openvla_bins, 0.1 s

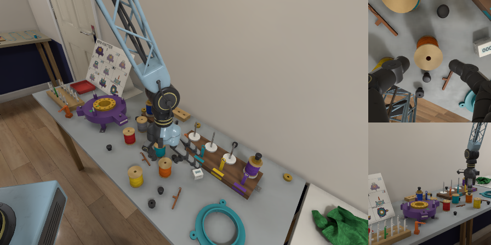R -72 135 693, -3 78 63, 99 9 -7, 64, tips 0 -45 176, 30 125 157, 0 42 178, -30 124 158. Base. Camera 645, 8 -77 -63

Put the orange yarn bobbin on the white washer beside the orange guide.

127 132 132 128 128 128 108 128 128 128 128 128 128 128 128 128 128 128 128 128 128 128
